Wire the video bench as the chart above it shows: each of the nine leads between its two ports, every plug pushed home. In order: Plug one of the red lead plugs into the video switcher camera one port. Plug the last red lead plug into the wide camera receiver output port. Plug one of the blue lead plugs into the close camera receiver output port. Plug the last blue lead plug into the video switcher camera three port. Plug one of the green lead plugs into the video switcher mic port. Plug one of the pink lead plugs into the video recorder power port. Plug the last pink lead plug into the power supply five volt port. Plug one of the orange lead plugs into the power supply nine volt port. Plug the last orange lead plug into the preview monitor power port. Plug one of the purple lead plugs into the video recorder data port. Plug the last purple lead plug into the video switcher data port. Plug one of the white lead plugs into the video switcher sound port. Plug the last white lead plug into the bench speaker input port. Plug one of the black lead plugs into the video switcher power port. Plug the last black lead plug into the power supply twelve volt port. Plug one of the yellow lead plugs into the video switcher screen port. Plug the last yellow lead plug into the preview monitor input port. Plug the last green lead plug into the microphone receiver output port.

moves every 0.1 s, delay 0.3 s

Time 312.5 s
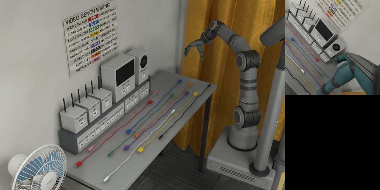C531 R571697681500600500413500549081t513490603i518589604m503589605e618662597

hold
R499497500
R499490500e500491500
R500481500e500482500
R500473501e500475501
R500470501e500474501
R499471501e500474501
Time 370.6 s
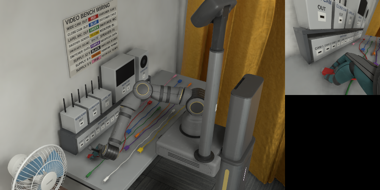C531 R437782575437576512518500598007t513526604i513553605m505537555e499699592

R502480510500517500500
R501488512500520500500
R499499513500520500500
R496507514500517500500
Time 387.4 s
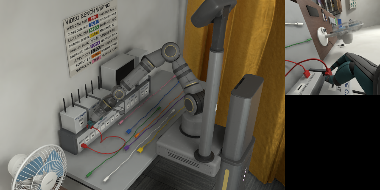C531 R436746587453585523446493416008t511524605i514551606m506538552e532664621

hold
hold
hold
hold
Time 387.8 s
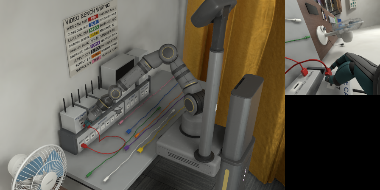C531 R432746589453585523446493416008t511524605i514551606m506538552e530666623

hold
hold
R501499501
hold
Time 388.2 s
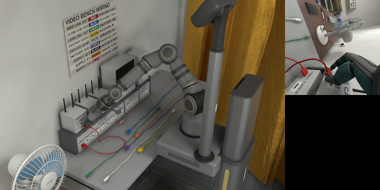C531 R432746589453585523446492416008t511523605i514551606m506538552e530666623

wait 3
R499500502500499502500
R498500503500500503500
R498500504501500504500
R497500504501500503500
R496500504
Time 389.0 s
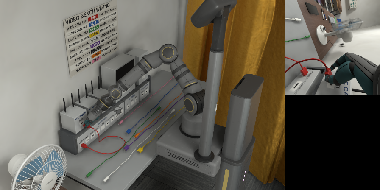C531 R432746589451584523447492416008t511523605i514551606m506538552e531666623

R496500504
R496500504
R497499503
hold
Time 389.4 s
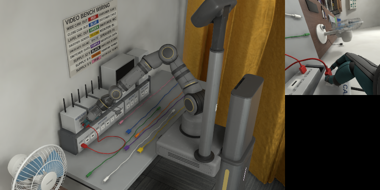C531 R431746591449583523447491416008t511523605i514551606m506538552e530667624

Rt502514496i501487495
Rt502517495i502485494
Rt503519494i503482493
Rt503521493i504480492
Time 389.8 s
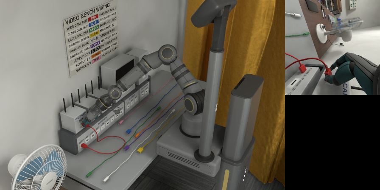C531 R430746591449583523447491416008t512523605i514551606m506538552e530668624

Rt503524491i503478490
R499500502t503526490i504476489
R499500503500499500500t504531487i506471485
R498499503501498500500t504532485i506470483
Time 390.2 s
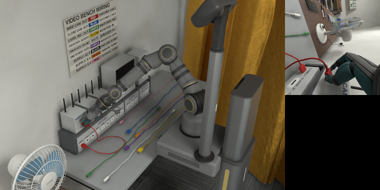C531 R430746591449583523447491416008t512524605i513550606m506538552e530668624

R497499504501496499500
R496499505502495499500
R496499507502495499500
R495500507502496499500
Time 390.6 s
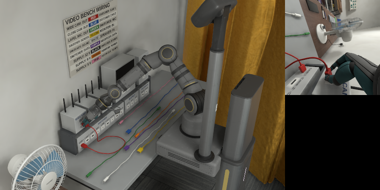C531 R430746591449583523448491415007t512525604i514550606m506538552e530669625

R494500507501497499500
R493500507
R493500507
Rt501530486i506469483
